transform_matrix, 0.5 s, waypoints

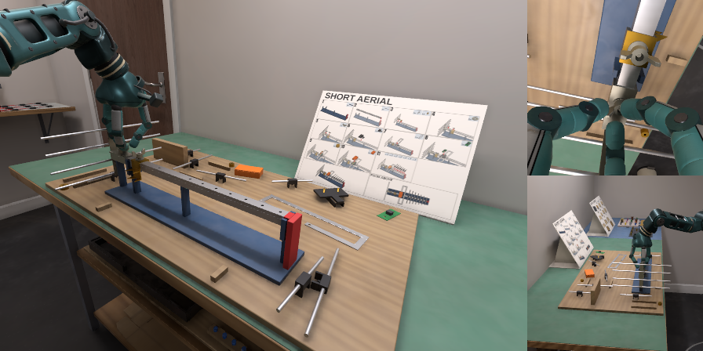R 522 232 141, 0 15 -99, -96 27 4, 14, tips 0 -16 152, 13 7 152, -13 8 152. Base. Camera 210 -362 315, 78 50 -38, 56 -83 5
matrix: -0.270 -0.963 0.001 0.522 -0.953 0.267 0.145 0.232 -0.140 0.038 -0.989 0.141; gripper: 0.014; thumb: 0.000 -0.016 0.152; index: 0.013 0.007 0.152; middle: -0.013 0.008 0.152
base: 0.000 0.000 0.000

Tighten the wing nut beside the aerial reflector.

matrix: -0.586 -0.810 0.001 0.521 -0.800 0.579 0.161 0.229 -0.131 0.094 -0.987 0.134; gripper: 0.015; thumb: 0.000 -0.016 0.153; index: 0.013 0.007 0.153; middle: -0.013 0.007 0.152
